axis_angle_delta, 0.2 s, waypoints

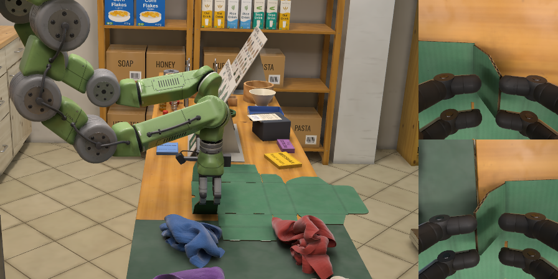R 461 -204 895, 4 7 -100, 43 90 8, 18, tips 18 -17 129, 18 17 131, -18 17 131, -18 -16 129. L 579 47 898, -2 -7 -100, 43 90 -8, 14, tips 18 16 129, 18 -14 129, -18 -13 129, -18 15 129. Base. Camera -271 -1541 1592, 45 83 -33, 88 -47 3

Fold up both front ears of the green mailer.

right position: 1.0 2.3 0.5; rotation: 0.91 0.42 -0.04 0.3; gripper: 1.1; thumb: 0.0 0.1 0.0; index: 0.0 -0.6 -0.3; middle: 0.0 -0.6 -0.2; ring: 0.0 0.3 -0.1
left position: -1.1 -2.2 0.5; rotation: -0.38 0.92 0.08 0.7; gripper: 1.0; thumb: 0.0 -0.2 0.0; index: 0.0 0.3 -0.1; middle: 0.0 0.1 -0.1; ring: 0.0 -0.3 0.0
base: 0.0 0.0 0.0
